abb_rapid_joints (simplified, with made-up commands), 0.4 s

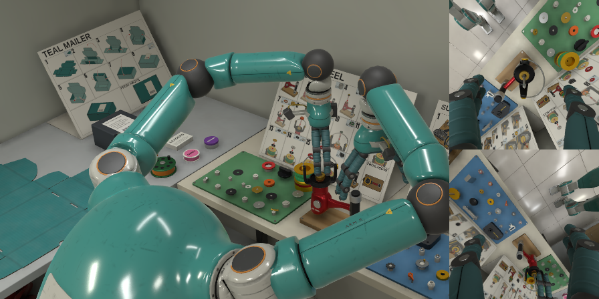R joints 133 67 -69 99 113 -106 -89, 482 -156 254, 1 0 -100, -90 43 0, 126, tips 0 -75 146, 12 74 147, -12 74 147. L joints 132 51 -79 80 -73 97 108, 562 83 193, 1 0 -100, 65 76 0, 126, tips 0 75 146, 12 -73 147, -12 -73 147. Torso joints 357. Base. Camera -536 -1011 1153, 51 69 -52, 77 -63 -8
T_ROB_R: MoveAbsJ [132.6,67.2,-68.7,98.8,113.1,-106.0,-88.5], v10, fine, tool0;
T_ROB_R: g_MoveTo 126.1;
T_ROB_R: Set_thumb [0.0,-74.9,145.6];
T_ROB_R: Set_index [11.5,73.6,146.7];
T_ROB_R: Set_middle [-11.5,73.6,146.7];
T_ROB_L: MoveAbsJ [132.2,50.6,-79.2,79.7,-72.9,97.2,108.5], v10, fine, tool0;
T_ROB_L: g_MoveTo 126.1;
T_ROB_L: Set_thumb [0.0,75.2,146.0];
T_ROB_L: Set_index [11.5,-73.2,147.1];
T_ROB_L: Set_middle [-11.5,-73.3,147.1];
Set_torso [356.6];
Set_base [0.0,0.0,0.0];

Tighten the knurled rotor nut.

T_ROB_L: MoveAbsJ [129.4,50.7,-80.1,82.1,-74.7,94.4,109.5], v100, fine, tool0;
T_ROB_L: g_MoveTo 101.8;
T_ROB_L: Set_thumb [0.0,59.4,145.2];
T_ROB_L: Set_index [11.5,-57.0,146.1];
T_ROB_L: Set_middle [-11.5,-57.1,146.1];
Set_base [-0.2,0.1,0.0];
